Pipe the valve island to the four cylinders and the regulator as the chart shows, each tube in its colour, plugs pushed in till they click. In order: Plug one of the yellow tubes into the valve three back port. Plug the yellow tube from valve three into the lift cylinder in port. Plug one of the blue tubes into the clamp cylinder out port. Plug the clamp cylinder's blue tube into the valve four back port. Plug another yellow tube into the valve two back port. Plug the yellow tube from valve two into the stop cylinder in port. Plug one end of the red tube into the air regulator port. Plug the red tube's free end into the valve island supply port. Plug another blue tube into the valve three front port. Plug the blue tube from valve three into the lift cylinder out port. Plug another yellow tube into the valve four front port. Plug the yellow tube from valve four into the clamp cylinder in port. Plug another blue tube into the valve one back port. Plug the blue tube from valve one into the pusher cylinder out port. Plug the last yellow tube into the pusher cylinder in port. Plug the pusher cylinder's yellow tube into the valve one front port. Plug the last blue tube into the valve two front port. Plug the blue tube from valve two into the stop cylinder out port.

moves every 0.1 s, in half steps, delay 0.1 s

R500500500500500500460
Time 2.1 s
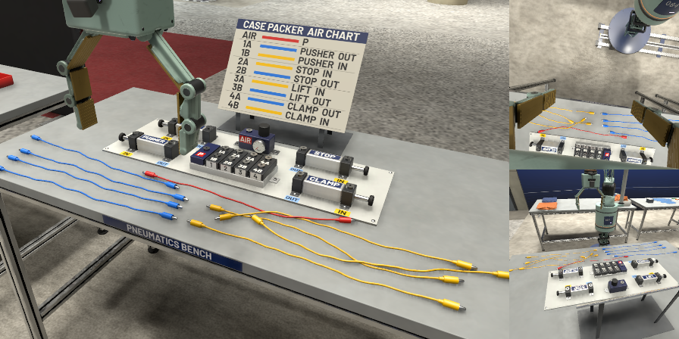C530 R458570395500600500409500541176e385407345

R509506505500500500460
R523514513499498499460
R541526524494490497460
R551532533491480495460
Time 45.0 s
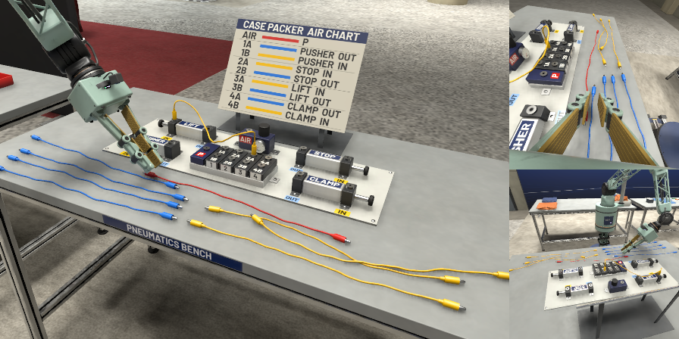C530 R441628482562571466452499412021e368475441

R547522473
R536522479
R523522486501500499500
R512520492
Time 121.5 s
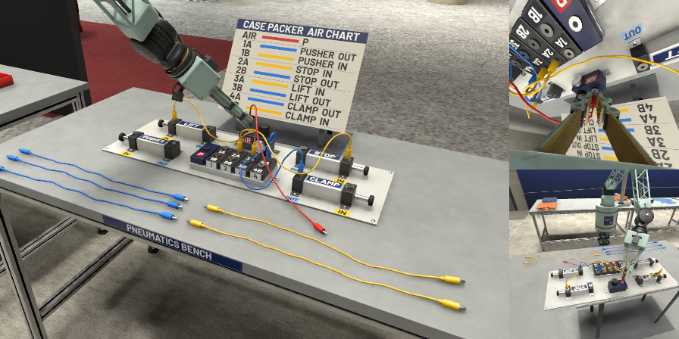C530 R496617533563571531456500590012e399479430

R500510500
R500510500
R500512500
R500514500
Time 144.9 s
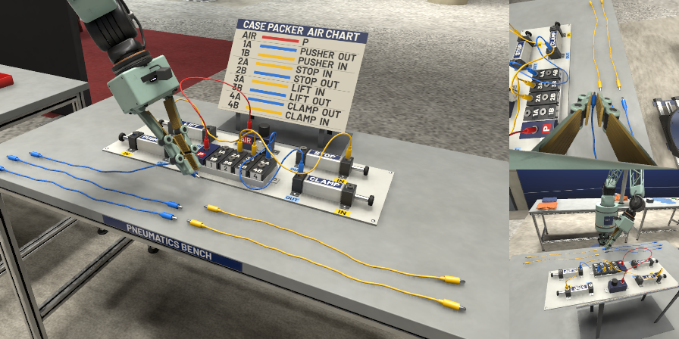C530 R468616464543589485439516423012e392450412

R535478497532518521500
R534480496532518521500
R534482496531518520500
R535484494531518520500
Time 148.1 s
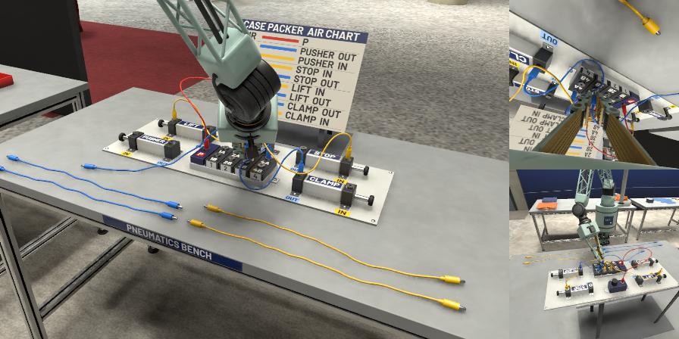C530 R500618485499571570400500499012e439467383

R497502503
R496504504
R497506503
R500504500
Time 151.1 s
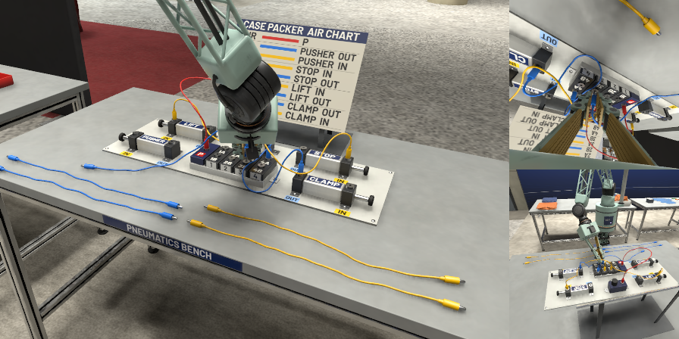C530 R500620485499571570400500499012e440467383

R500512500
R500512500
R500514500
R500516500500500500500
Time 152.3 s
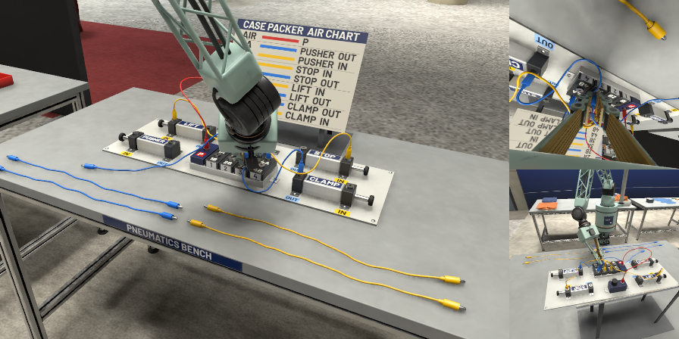C530 R500623485499569572400500498012e442471384

R500498500
R500496500
hold
hold
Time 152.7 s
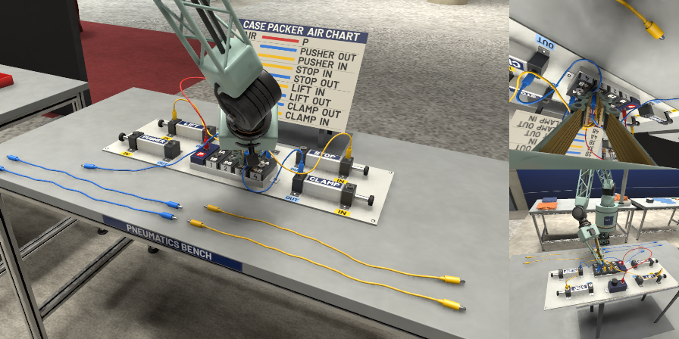C530 R500623485499571570400500498012e441470384

hold
R501498501499500501510
R501500499500500500509
hold
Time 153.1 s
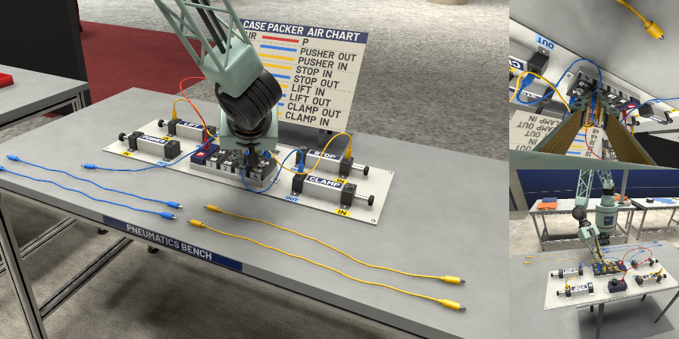C530 R500623485498571570400499498012e441470384

hold
hold
hold
hold
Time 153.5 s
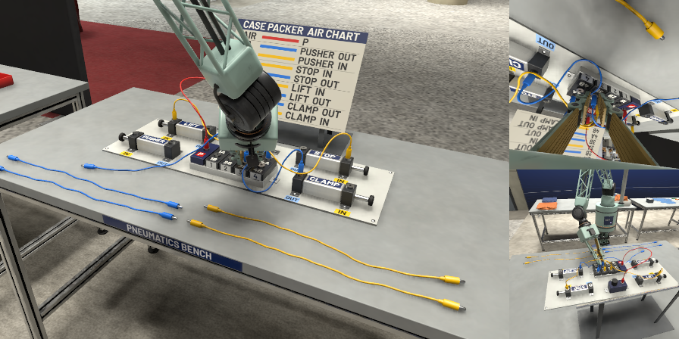C530 R500623485499571570400500498021e441470384

R500486489
R500472473
R500456456
R499448448497502503500
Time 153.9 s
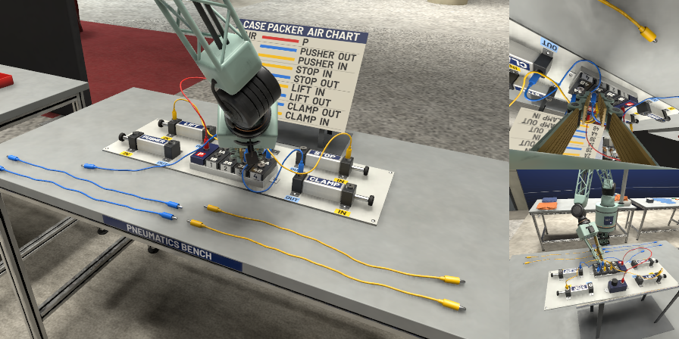C530 R500618480499571571400500499021e440465380

R489440444489510512500
R478438447482518519500
R459452462478522524500
R442466477477522525500
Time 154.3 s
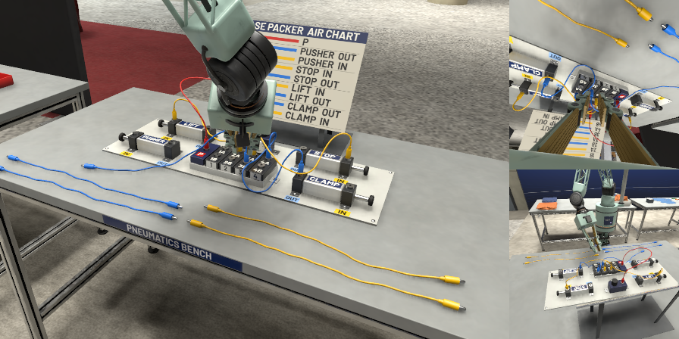C530 R495605469499577564401489512021e432450373

R436484496477522525500
R434496507477522525500
R437504515477522525500
R439506520477522525500
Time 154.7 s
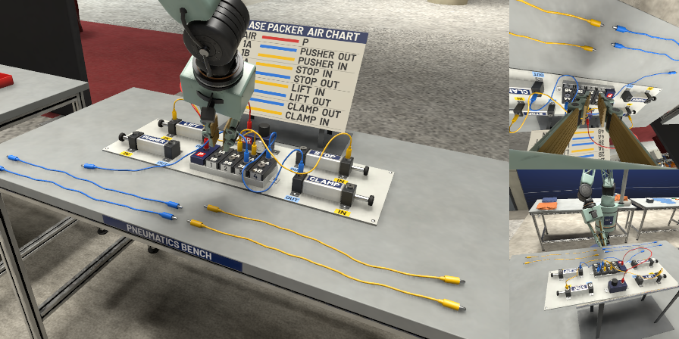C530 R481604469495585553408475532021e422444377

R441506519477522525500
R444506519478522526500
R447506519478522526500
R448506518477522525500
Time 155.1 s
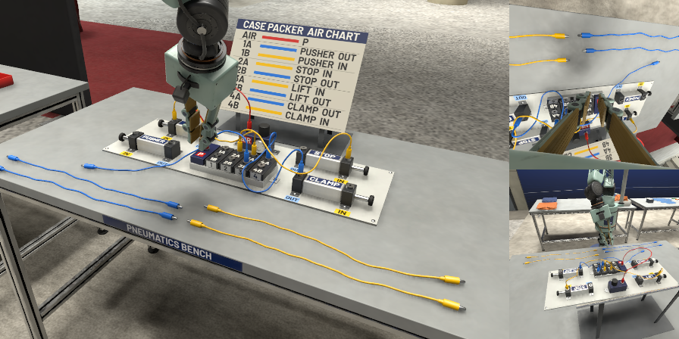C530 R469605473487590541421466551021e417444384

R448506521478522524500
R450506519480522525500
R453506519480522525500
R453506519481522523500
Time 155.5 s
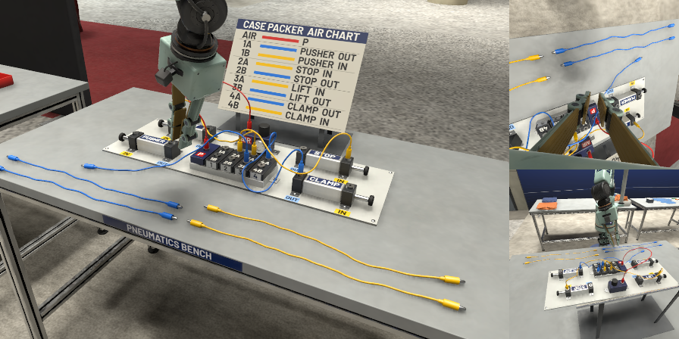C530 R459606477477593529438463570021e415448391

R450506519481522523500
R450508519481524526500
R453508519481524526500
R451508520481522526500
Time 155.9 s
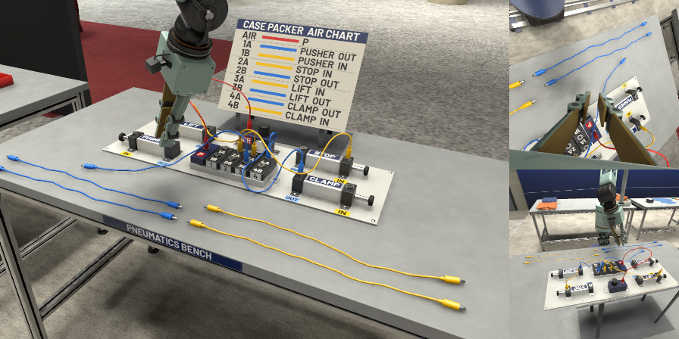C530 R448607481466592521459466584021e415454398

R451508520483522525500
R451510520483522525500
R450510519481522526500
R450512522481524526500
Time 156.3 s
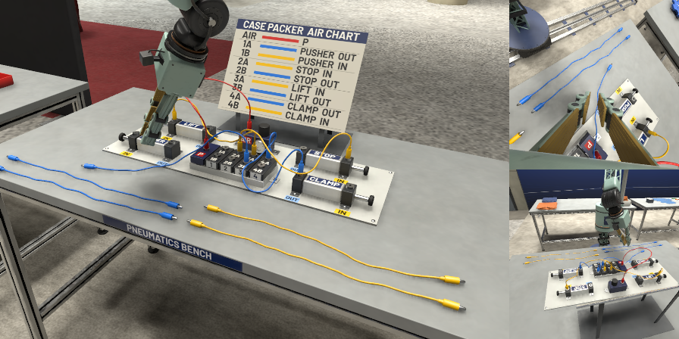C530 R437609485453587514480474594021e416461404

R447516519481524526500
R447518519483524525500
R447528519483524525500
R446532521484522526500
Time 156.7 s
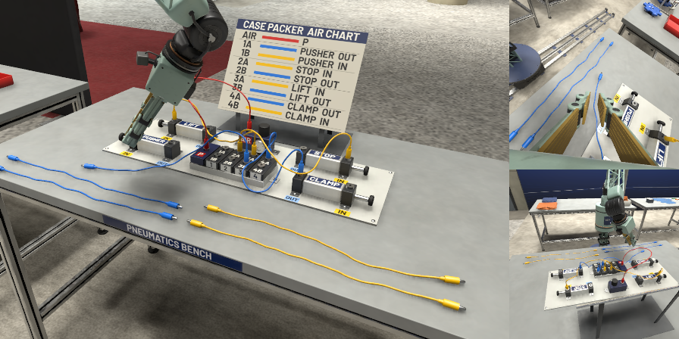C530 R426613490441580511501487599021e417470411

R450538519485520525500
R458540516487518520500
R466536510491514516500
R473534508495510512500
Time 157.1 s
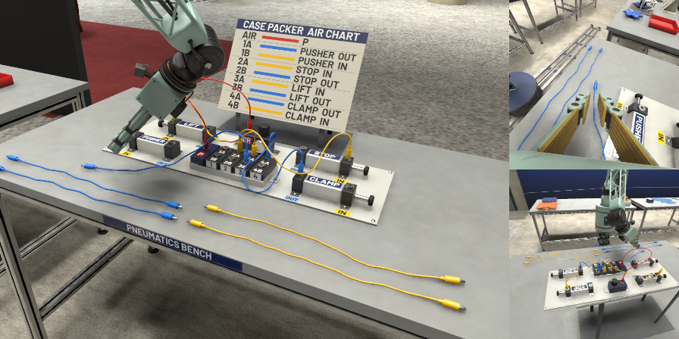C530 R416621493432572511515499599021e419480416

R480528506
R485518505
R492510500
hold
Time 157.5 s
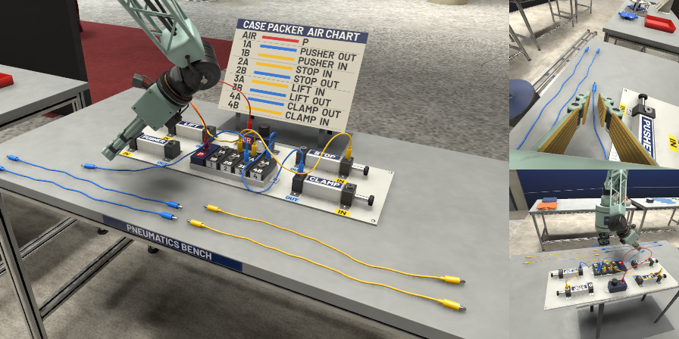C530 R413625494430571512517500599021e419483418

hold
hold
hold
R483508504
R463516507
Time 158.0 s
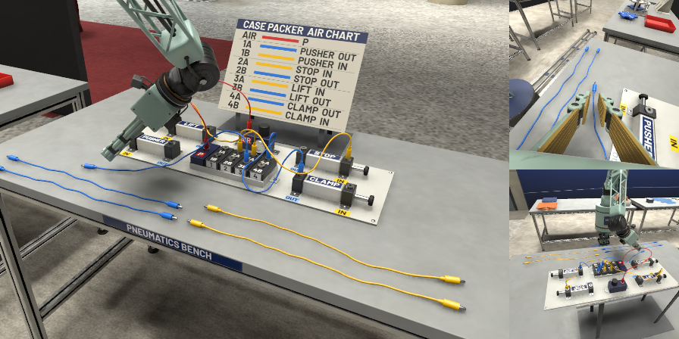C530 R413626494430571512517500598021e418483418

R448522509
R445524509
R449526508
R458526507
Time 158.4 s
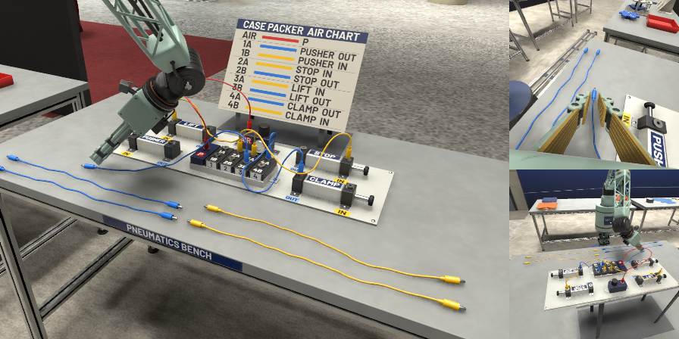C530 R402631496430571512517500599021e413483423

R473524505
R486520503
R494512500
hold
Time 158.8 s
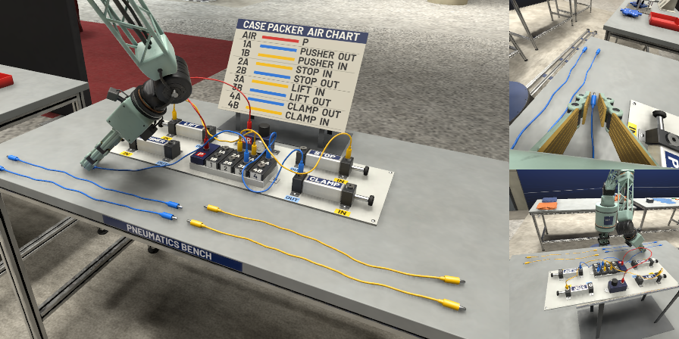C530 R396636497430571512517500599021e412485425

R500500500
hold
R500500500500500500479
hold
hold
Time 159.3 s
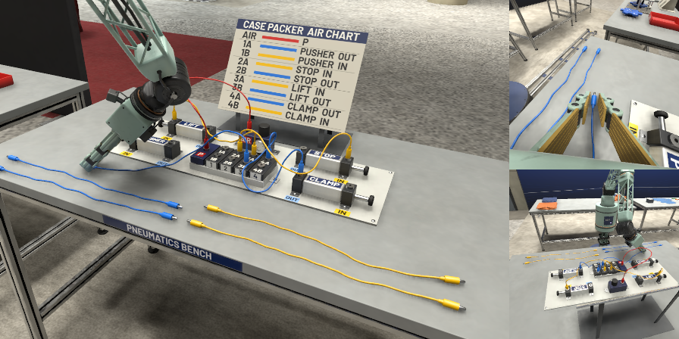C530 R396636497430571512517500599016e412485425

hold
hold
hold
R504482504
R510460507500500497500
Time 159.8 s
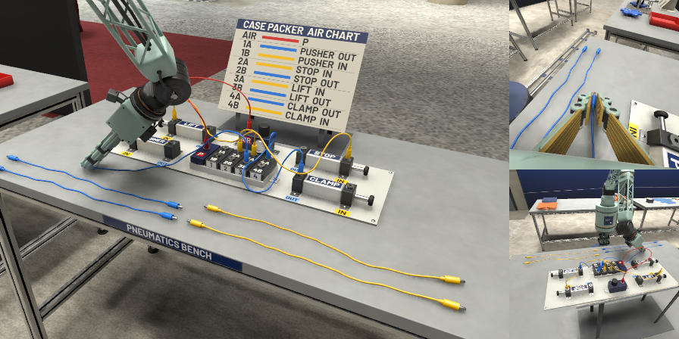C530 R396635497430571512517500599012e412484424

R516438509501496490500
R519428512502494483500
R526422519503490473500
R534426523504488466500
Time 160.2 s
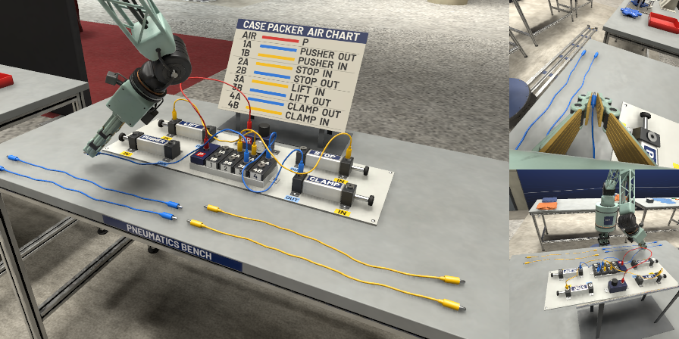C530 R400622499436576512515497599012e405471420

R538436527504486463500
R539446528505486462500
R539456528507486460500
R541464527507488460500
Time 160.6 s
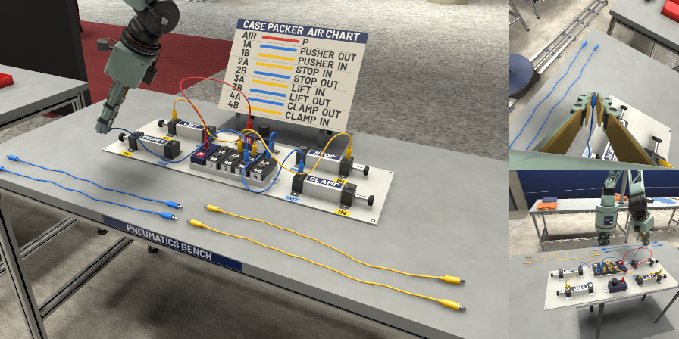C530 R408608505457590510503490599012e395458417

R541470529507488460500
R541478527507488460500
R541480527507488460500
R539484525507488457500
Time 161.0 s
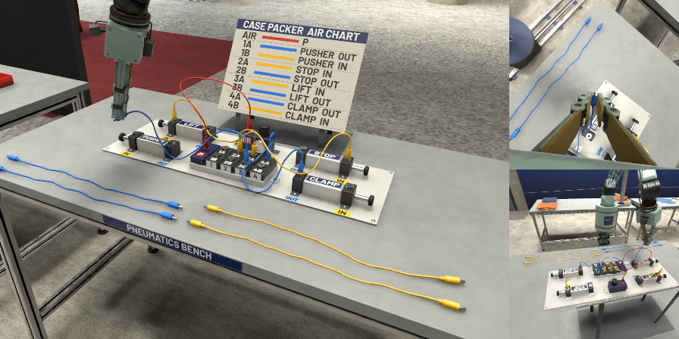C530 R417602511480597512490486598012e386451415

R538490527507488457500
R538490527507488457500
R541494527507488460500
R539498525507488460500
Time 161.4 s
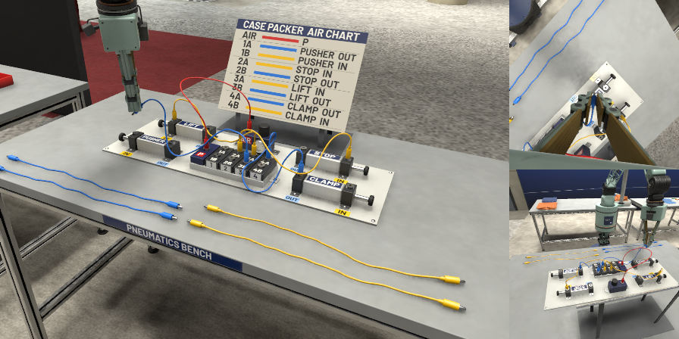C530 R426599516507598517477485596012e379447416

R539500525507488460500
R538500524507488460500
R536502523507490463500
R533504520506490467500
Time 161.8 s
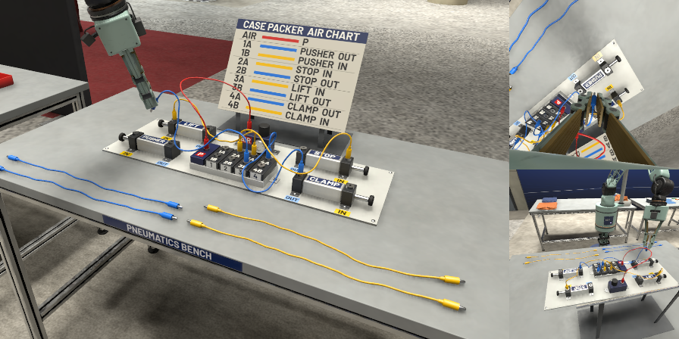C530 R434599521530593523464489593012e373447418

R532506521506490470500
R532508521506492473500
R535512521506492473500
R535516521506492473500
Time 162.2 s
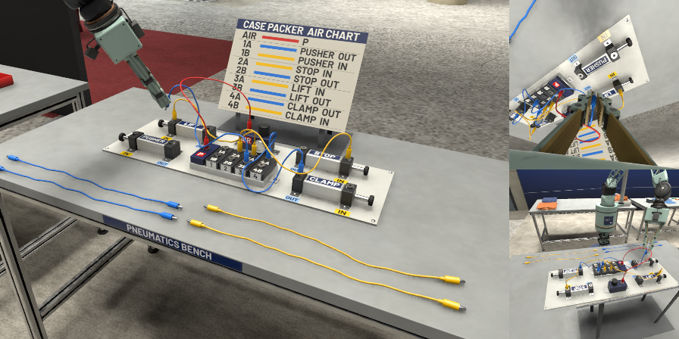C530 R441600526545584529456493590012e372450421

R536520523506492473500
R538524524505492474500
R541532527506492476500
R548542531505496483500
